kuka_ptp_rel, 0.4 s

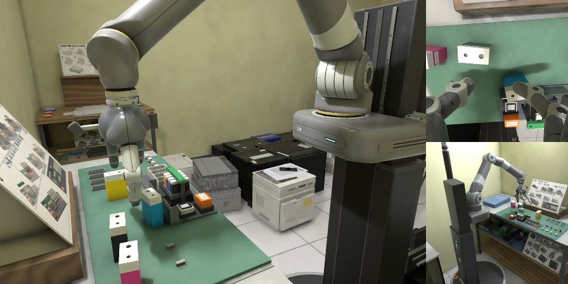R joints -27 38 -31 96 6 61 60, 635 36 139, 0 -2 -100, 2 -100 2, 58, tips 0 -47 176, 30 122 159, 0 35 177, -30 124 158. Torso joints 777. Camera 650 628 394, -31 -91 -28, -94 33 -3

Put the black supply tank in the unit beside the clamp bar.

PTP_REL {A1 -1.73, A2 5.21, A3 0.32, A4 -7.52, A5 -0.11, A6 3.21, A7 4.63}
GRIP(64.8)
SET_thumb({thumb_x 0.0, thumb_y -9.1, thumb_z 1.8})
SET_index({index_x 0.0, index_y 4.1, index_z -4.2})
SET_middle({middle_x 0.0, middle_y 22.9, middle_z 4.6})
SET_ring({ring_x 0.0, ring_y 5.2, ring_z -4.1})
